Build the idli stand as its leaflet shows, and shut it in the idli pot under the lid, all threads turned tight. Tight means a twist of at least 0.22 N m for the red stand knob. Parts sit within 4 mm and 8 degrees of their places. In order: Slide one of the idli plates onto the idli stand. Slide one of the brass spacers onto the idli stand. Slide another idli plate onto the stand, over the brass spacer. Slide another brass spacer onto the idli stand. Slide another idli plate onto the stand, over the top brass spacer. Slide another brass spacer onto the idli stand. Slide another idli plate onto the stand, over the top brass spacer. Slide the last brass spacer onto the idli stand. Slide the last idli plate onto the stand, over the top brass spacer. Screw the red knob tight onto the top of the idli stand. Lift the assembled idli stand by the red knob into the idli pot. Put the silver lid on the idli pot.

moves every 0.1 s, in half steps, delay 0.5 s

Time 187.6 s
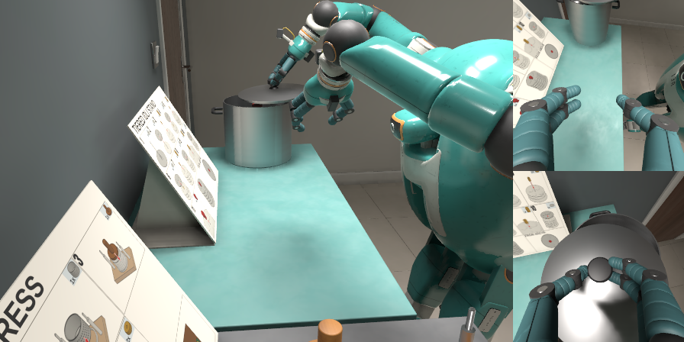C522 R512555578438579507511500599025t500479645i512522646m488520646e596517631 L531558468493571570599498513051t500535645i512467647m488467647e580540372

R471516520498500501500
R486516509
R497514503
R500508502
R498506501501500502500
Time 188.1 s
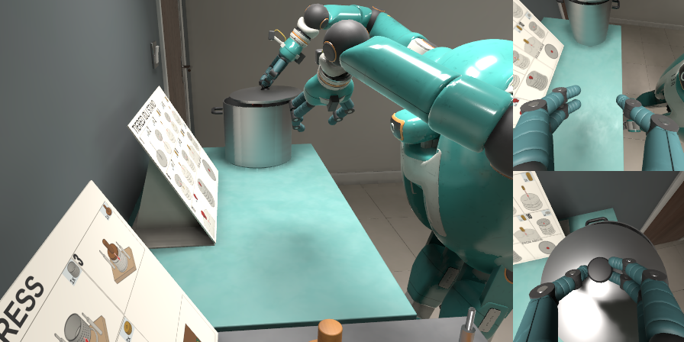C522 R503557585437577504511504599025t500479645i512522646m488520646e596518631 L531558468493571570599498513051t500535645i512467647m488467647e580540372

R498508500503500503500
R500510498505500505500
R500508498t500526489i500475490
hold
hold
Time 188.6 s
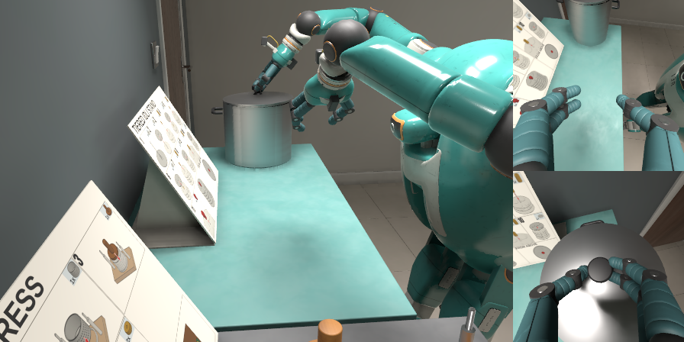C522 R500561587436577503511505599025t500479644i512522646m488520646e596518631 L531558468493571570599498513051t500535645i512467647m488467647e580540372

R500496498502500499500
R502486499504500501500
R502486500506500501500
R503492503
R501500502504500499500
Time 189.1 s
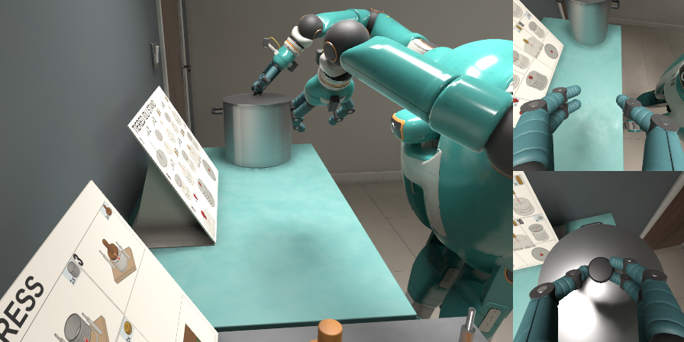C522 R500562587433574504511504599024t500480644i512523647m488520646e596519632 L531558468493571570599498513051t500535645i512467647m488467647e580540372

R501506502
R500510500502500500500
R500510500
R500508500502500500500
R500506498504500499500 L500500500
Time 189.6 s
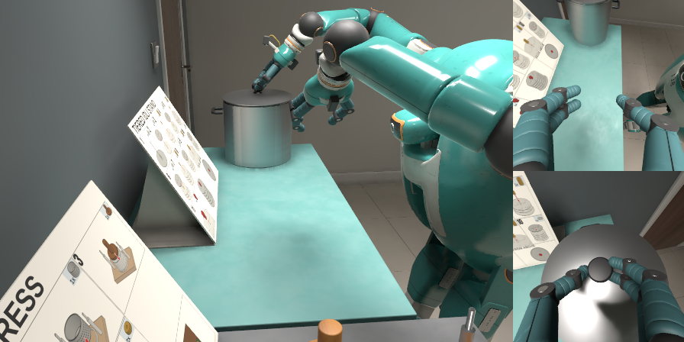C522 R501560587433574507511501599025t500479645i512522646m488520646e596518631 L531558468493571570599498513051t500535645i512467647m488467647e580540372

R500506498
hold
hold
R502492500
R502486500502500500500
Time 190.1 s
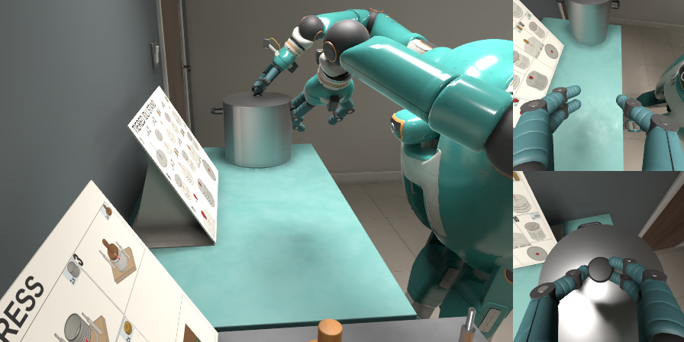C522 R500562588433574507511500599025t500479645i512522646m488520646e596518632 L531558468493571570599498513051t500535645i512467647m488467647e580540372

R501488502
R501494502504500501500
R501500502
R502506500
R502508500
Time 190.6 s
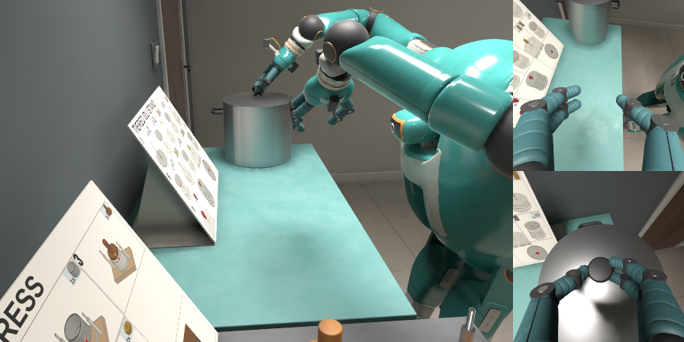C522 R501561587433574508511500599025t500480645i512522646m488520646e596518631 L531558468493571570599498513051t500535645i512467647m488467647e580540372

R502508500
R502508500503500497500
R502510500
hold
hold
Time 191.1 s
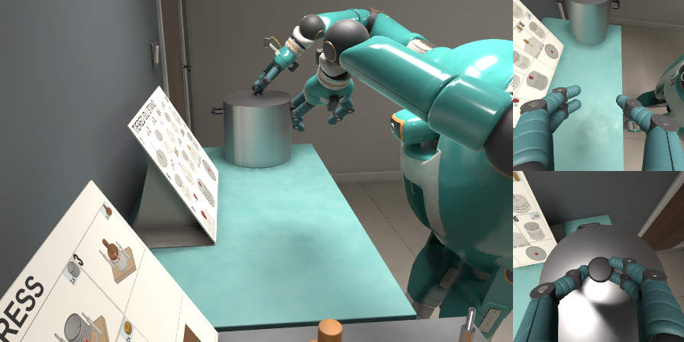C522 R501561588433573508511499599025t500479645i512522646m488520646e596518632 L531557468493571570599498513051t500535645i512467647m488467647e580540372

R504496501502500500500
R504486501
R500486500500500502500
R499492498
R499500498
